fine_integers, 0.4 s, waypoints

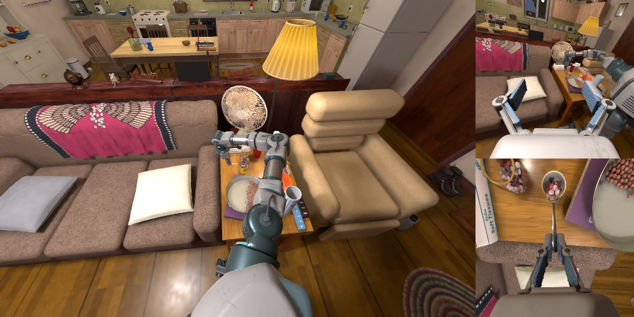R 305 -653 125, -18 -10 -98, -49 87 0, 8. L 476 193 531, 6 -100 -7, -98 -7 17, 96. Base. Head -72 50. Camera 63 -76 914, 19 -61 -77, -95 -31 0
30463,-65326,12517,7518,-28465,761,770,47601,19324,53141,13779,-10988,10976,9600,0,0,0,-12590,8741

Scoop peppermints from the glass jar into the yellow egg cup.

28798,-66669,14752,7478,-31388,-384,0,47612,19340,53135,13776,-10981,10981,9600,0,16,-1,-12572,8739
